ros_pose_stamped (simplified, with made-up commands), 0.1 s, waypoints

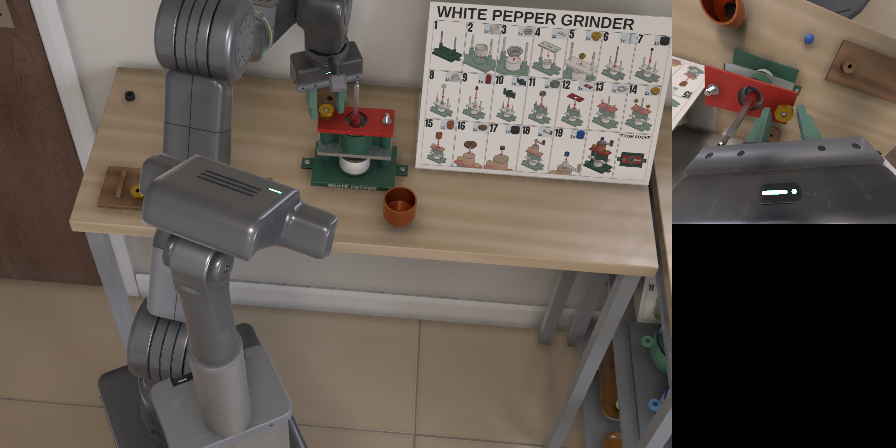R 421 -376 154, 0 0 -100, 12 99 0, 36. Base. Camera -630 86 1372, 54 -25 -80, -41 -91 1
pose: {position: {x: 0.4210, y: -0.3757, z: 0.1543}, orientation: {x: 0.061, y: 0.998, z: 0.001, w: 0.000}}
gripper: {position: 0.0364}
base: {forward: 0.0000, left: 0.0000, turn_left: 0.000}

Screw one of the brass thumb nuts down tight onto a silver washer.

pose: {position: {x: 0.4214, y: -0.3756, z: 0.1545}, orientation: {x: -0.275, y: 0.961, z: 0.002, w: 0.000}}
base: {forward: -0.0002, left: -0.0009, turn_left: 0.000}
